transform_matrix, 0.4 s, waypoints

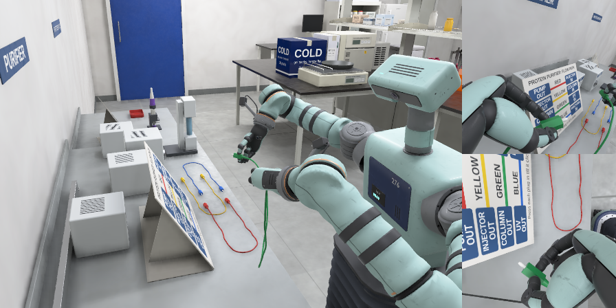R 470 -168 1170, 69 66 -29, -11 -30 -95, 3, tips 15 29 90, 16 50 91, 5 38 54. L 458 86 1224, -29 -78 -55, -93 36 -1, 4, tips 13 -27 104, 14 -49 106, 5 -38 54. Base. Camera 664 759 1582, -17 -91 -39, -98 18 1
right matrix: 0.711 -0.109 0.695 0.470 -0.690 -0.303 0.658 -0.168 0.139 -0.947 -0.290 1.170; gripper: 0.003; thumb: 0.015 0.029 0.090; index: 0.016 0.050 0.091; middle: 0.005 0.038 0.054
left matrix: -0.204 -0.934 -0.294 0.458 -0.509 0.358 -0.783 0.086 0.836 -0.010 -0.548 1.224; gripper: 0.004; thumb: 0.013 -0.027 0.104; index: 0.014 -0.049 0.106; middle: 0.005 -0.038 0.054
base: 0.000 0.000 0.000

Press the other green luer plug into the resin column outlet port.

right matrix: 0.711 -0.110 0.694 0.470 -0.689 -0.301 0.659 -0.168 0.136 -0.947 -0.290 1.170; gripper: 0.000; thumb: 0.015 0.032 0.089; index: 0.016 0.047 0.090; middle: 0.005 0.038 0.053
left matrix: -0.204 -0.934 -0.294 0.459 -0.509 0.357 -0.783 0.086 0.836 -0.010 -0.548 1.224; gripper: 0.000; thumb: 0.014 -0.033 0.103; index: 0.014 -0.043 0.103; middle: 0.005 -0.037 0.055
